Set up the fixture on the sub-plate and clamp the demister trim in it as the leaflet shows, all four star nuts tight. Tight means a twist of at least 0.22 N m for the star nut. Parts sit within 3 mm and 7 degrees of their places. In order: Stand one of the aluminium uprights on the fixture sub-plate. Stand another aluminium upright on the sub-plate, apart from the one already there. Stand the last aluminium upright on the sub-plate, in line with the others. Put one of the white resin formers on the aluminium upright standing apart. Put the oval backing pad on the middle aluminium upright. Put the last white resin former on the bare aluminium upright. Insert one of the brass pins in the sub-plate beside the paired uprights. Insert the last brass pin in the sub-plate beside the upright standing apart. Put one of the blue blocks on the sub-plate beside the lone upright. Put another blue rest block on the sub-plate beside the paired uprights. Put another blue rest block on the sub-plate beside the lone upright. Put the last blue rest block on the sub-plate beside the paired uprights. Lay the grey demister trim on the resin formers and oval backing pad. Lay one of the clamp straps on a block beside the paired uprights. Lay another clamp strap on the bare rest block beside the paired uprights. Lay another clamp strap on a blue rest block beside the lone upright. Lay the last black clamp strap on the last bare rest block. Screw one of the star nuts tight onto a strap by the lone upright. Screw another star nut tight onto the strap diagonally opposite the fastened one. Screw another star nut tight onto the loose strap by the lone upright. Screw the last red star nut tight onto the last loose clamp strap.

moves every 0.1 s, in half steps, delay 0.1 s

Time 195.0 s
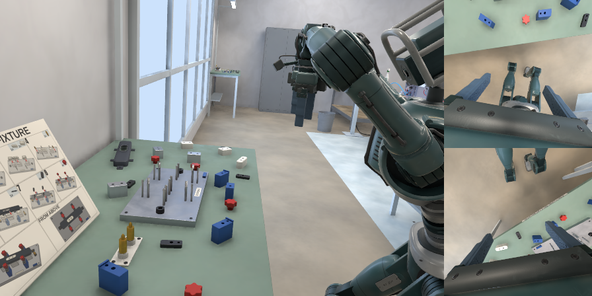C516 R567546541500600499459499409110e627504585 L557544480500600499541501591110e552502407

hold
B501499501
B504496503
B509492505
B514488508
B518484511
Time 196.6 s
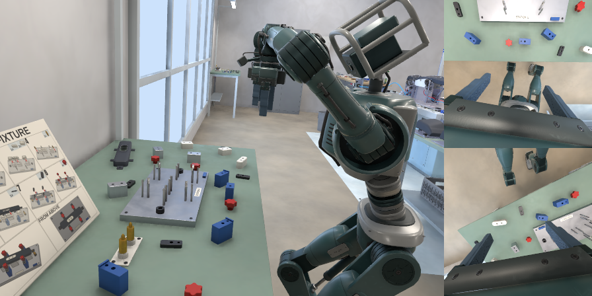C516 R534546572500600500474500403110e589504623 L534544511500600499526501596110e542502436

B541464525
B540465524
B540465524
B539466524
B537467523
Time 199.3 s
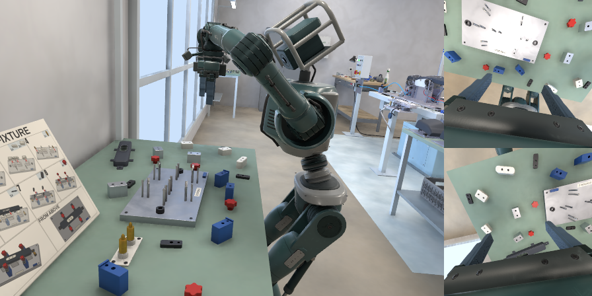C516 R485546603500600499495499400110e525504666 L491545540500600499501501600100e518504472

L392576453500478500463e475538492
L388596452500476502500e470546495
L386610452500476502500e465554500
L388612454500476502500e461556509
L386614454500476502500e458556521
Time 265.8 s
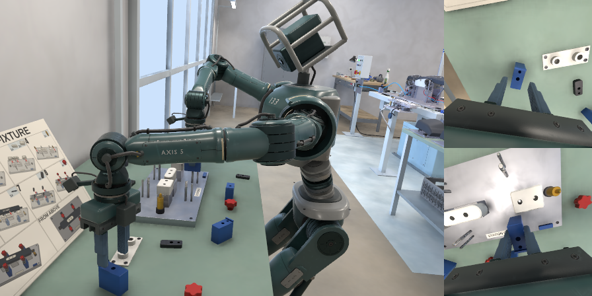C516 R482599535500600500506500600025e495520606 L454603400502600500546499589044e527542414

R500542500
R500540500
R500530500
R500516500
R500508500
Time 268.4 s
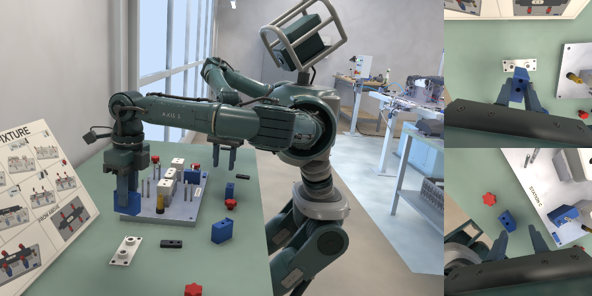C516 R510596521500600500406500534044e493523592 L453588435501600499532501595025e525535416

R522536487500470500500 L497500623502484500500
R509520496 L497500621502484500500e451476540
L497502623500486500500e447472549
R500500500498500500500 L497500621500486500500e446474555
R500500500 L499500621500484498500e444478560
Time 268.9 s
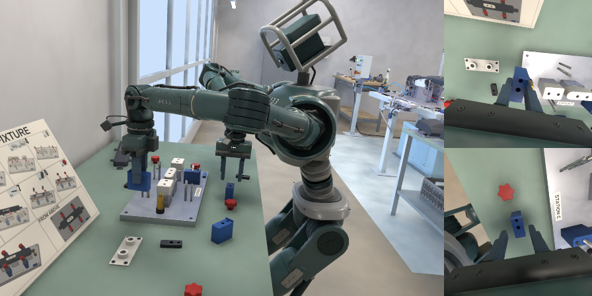C516 R515603518500600500401500510044e493527587 L452588468500600499518501598025e513529425

L497500613502486500500e450482560
L498504600502488500500e457486559
L499510570502490500500
L498516541
L498514518500498500500
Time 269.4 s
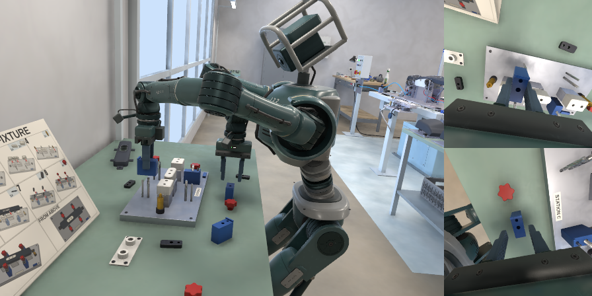C516 R515603518500600500401500510044e492528587 L451589496500600499506501600025e500525441

L500508508
hold
hold
hold
hold
L500504500
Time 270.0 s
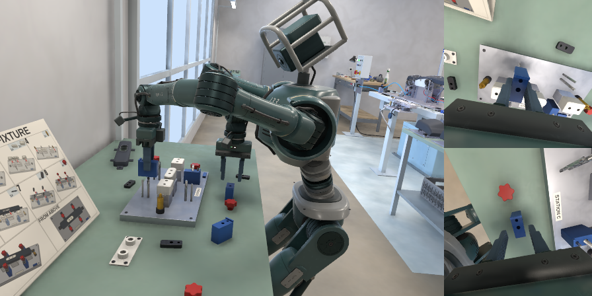C516 R515603518500600500401500510044e492527587 L451591499500600499505501600025e498525443

L502508500
L502510500
L500512500
L500524500
L500538500
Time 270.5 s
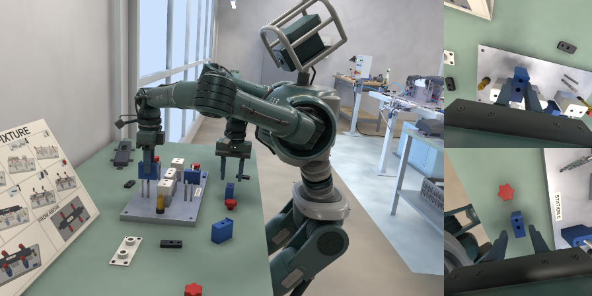C516 R515603518500600500401500510044e492527587 L451594499500600499505501600025e498526443

L500544500
L500544500502500500500
L500544500
L500540500e493512504
L500530500
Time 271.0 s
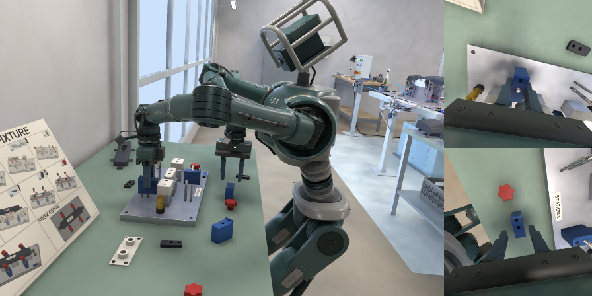C516 R515603518500600500401500510044e492527587 L451607499501600499505501600025e496532443

L500518500
hold
hold
L502502500500500500513
hold
L500502500
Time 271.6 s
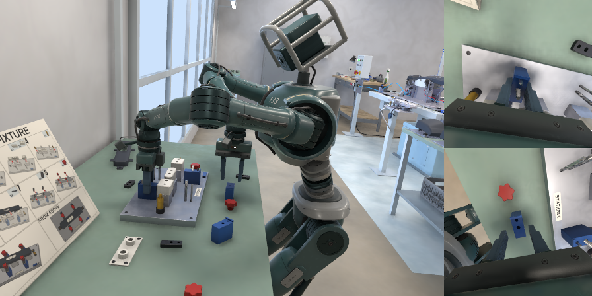C516 R515603518500600500401500510044e492527587 L451610499500600499505501600027e495533443

hold
R500506500 L500496500
R498534500 L500476500
R498560501 L500452500
R500552502 L501424496
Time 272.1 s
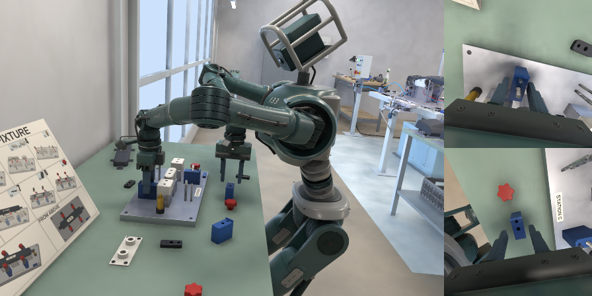C516 R515607518500600500401500510044e492529587 L451608499500600499505501600038e496532443

R500530500500500500460 L506408485500500500506e524460487
R500512500500500500460 L517426463
R500500500500500500460 L530456437
R500482500 L540482413
R498462500500502500500 L547496400
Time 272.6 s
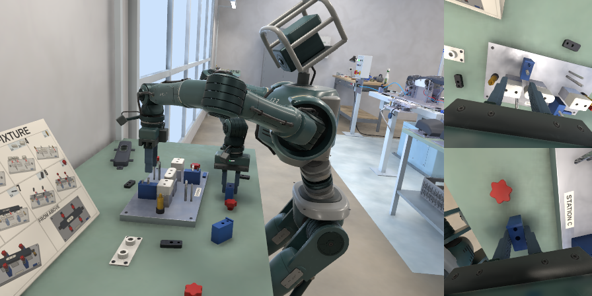C516 R515614518500600500401500510026e491533585 L455589491500600500505500600044e504525435

R491434502500508500500 L547500400e575520430
R478412507500516500500 L543500410
R451406515500534500500 L531500433
R427416521502552500500 L520502460
R408444529502564500500 L507502481
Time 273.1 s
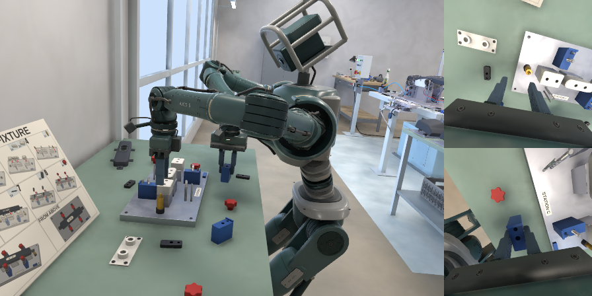C516 R509595520500600499403500525025e493524592 L467588467500600500505500600044e523532417

R395468534500574500500 L501500494
R393488536500578500500e505490532
R391498535500578500500
R393500534500576500500
R391500535502576500500
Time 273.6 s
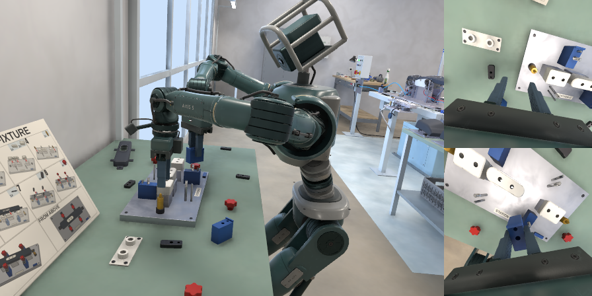C516 R481587528501600500441501581025e494520602 L468588464500600500505500600044e525532416

R400502531501572502500
R411506528500564502500
R439514520500544502500
R467522510501524502500
R483518504502512500500
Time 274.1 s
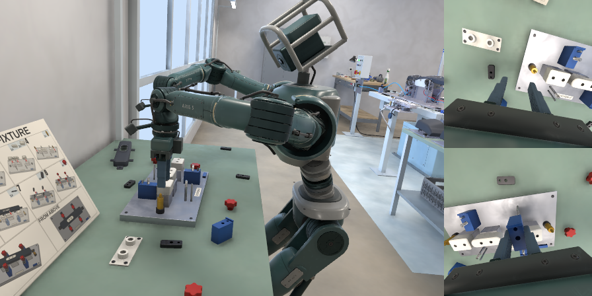C516 R456588536501600499499501600025e493524601 L468588464500600500505500600044e525532416

R491510502500506500500
hold
hold
hold
R500504498
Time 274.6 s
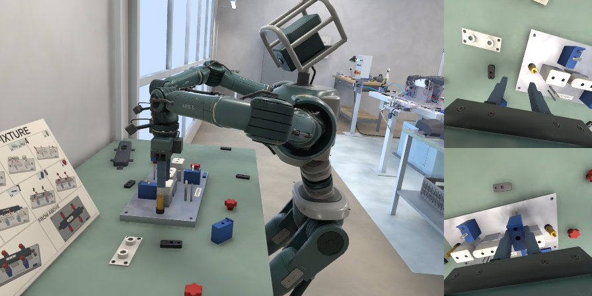C516 R453591537501600500506500600025e492526601 L468588464500600500505500600044e525532416

R500508500
R500510500
R500512500
R500524498
R502538500
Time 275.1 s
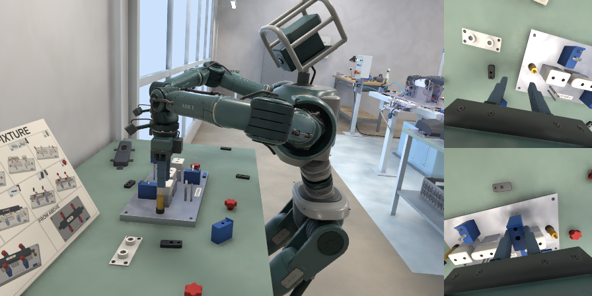C516 R453593536501600500506500600025e492527601 L468588464500600500505500600044e525532416

R502544500
R500542500
R500544500
R500540500
R500530500
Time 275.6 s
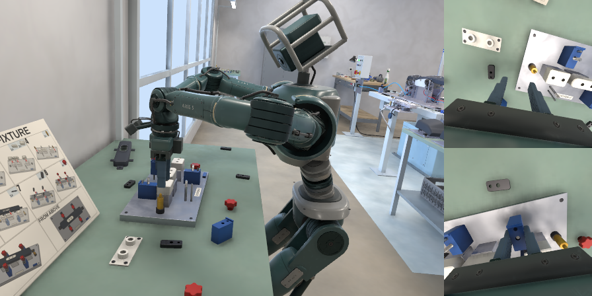C516 R453605536501600500506500600025e490532600 L468588464500600500505500600044e525532416

R500516500
R500508500
hold
hold
R500502500500500500513 L514498495498492500500
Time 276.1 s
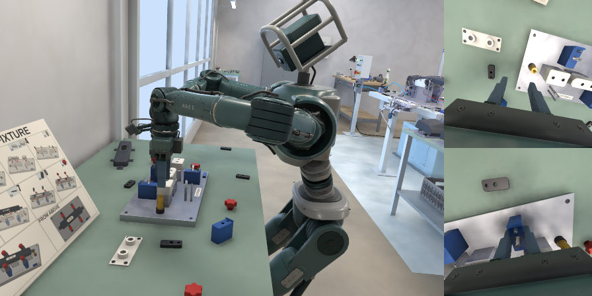C516 R453609536500600500506500600025e490535600 L468588464500600500505500600044e525532416

R500498500 L531496491498482500500
R500482500 L558500483500464500500
R500458500 L584510475502448500500
R499428504 L602526471500438500500
R498410510 L608542469500432498500
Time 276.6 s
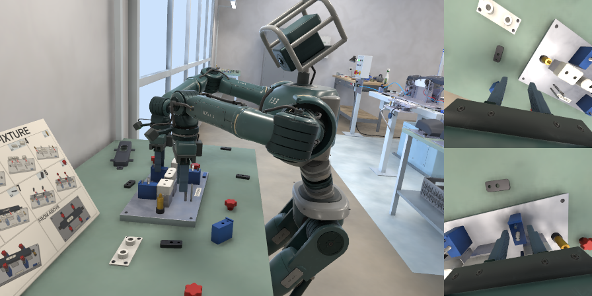C516 R453603537500600500506500600038e490532600 L483590460500600499473501596044e536538411

R492422531 L604554470500434498500
R488448551 L594558476500442498500
R488476551 L568544484500458498500
R491494535e507490522 L540526489498476500500
R496502517 L518512494498488500500
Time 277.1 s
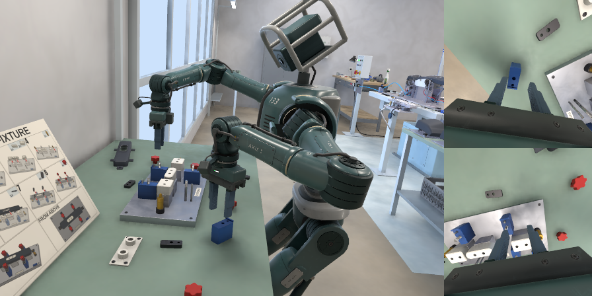C516 R451588546500600499506501600038e493524608 L507603454500600499429500570044e563558407

hold
R500500502
hold
L500504500
L500518500
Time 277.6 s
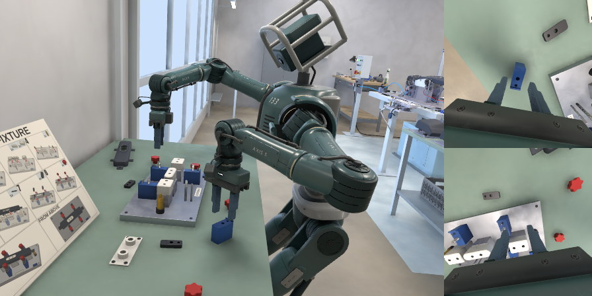C516 R450588548500600499506501600038e494524609 L508604453500600499426501568044e566560407

L500534500
L500542500
L500540500
L500532500
L500522500500500500460
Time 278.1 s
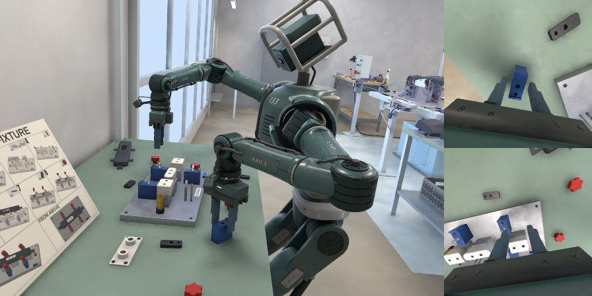C516 R450588548500600500506500600038e494523609 L508613453500600499426501568044e566559407

L500512500500500500460
L500502500500500500461
L500500500
hold
hold
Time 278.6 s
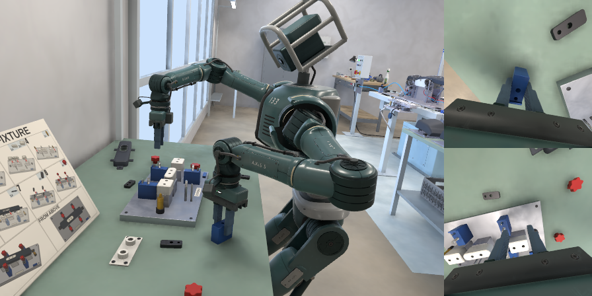C516 R451588548500600499506500600038e494524609 L508615453501600498427502568025e566559407

L500498500
L500486500
L500470500
L497444505500504500500
L490424514500510500500
L476414537500520500500
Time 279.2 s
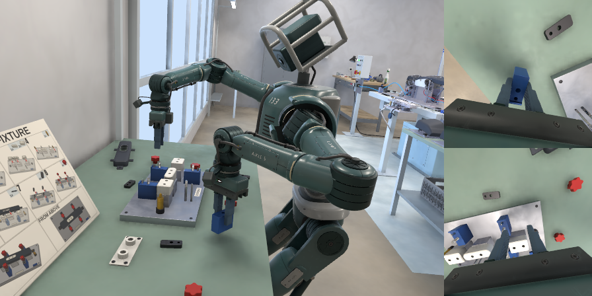C516 R451588548500600500506500600038e494524609 L508606454500600499428501569025e565558407

L463416561500534500500
L450438580500546498500
L440460594500554498500
L436480602500556500500
L434494603502558500500e379432565
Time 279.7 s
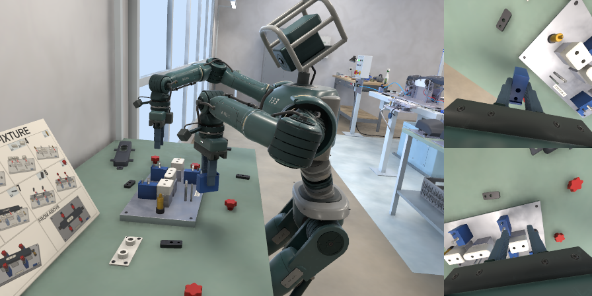C516 R450588548500600500506500600038e494523609 L495589474501600498461502592025e537541410

L439504596502554500500e396448571
L446506586501548502500e416466568
L461510560501534502500
L475516533502520500500
L488514514502510500500
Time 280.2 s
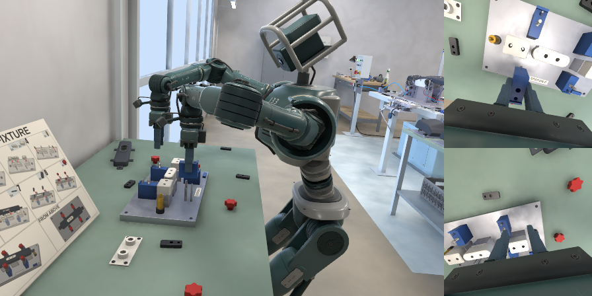C516 R450588548500600500506500600038e494524609 L481590496500600498502502600025e510528428

L494508507
hold
hold
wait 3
L500500498
hold
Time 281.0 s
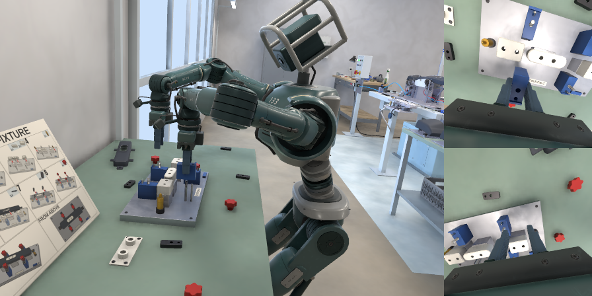C516 R450588548500600499506500600038e494524609 L479591498500600499505501600025e508529429

hold
hold
L500504500
L502510500
L502512500
L500512500
